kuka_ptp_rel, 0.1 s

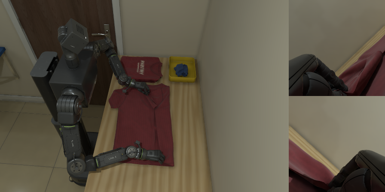R joints 1 39 -23 102 -22 -27 62, 549 -269 31, 57 1 -82, 82 2 57, 0, tips 12 31 105, 16 42 105, 4 41 106, -10 38 102, -24 40 92. L joints 6 65 -59 124 -48 -46 102, 428 216 45, 57 -10 -82, -80 15 -58, 0, tips 12 -31 105, 20 -39 105, 2 -43 107, -10 -38 102, -23 -40 92. Torso joints 749. Base. Camera 482 -853 1265, -4 65 -76, 100 7 1

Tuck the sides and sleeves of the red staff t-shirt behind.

R: PTP_REL {A1 -0.23, A2 0.03, A3 0.12, A4 0.18, A5 -0.08, A6 0.00, A7 0.04}
R: GRIP(0.4)
L: PTP_REL {A1 -0.50, A2 -0.22, A3 -0.13, A4 0.00, A5 -0.71, A6 -0.30, A7 0.21}
L: GRIP(0.3)
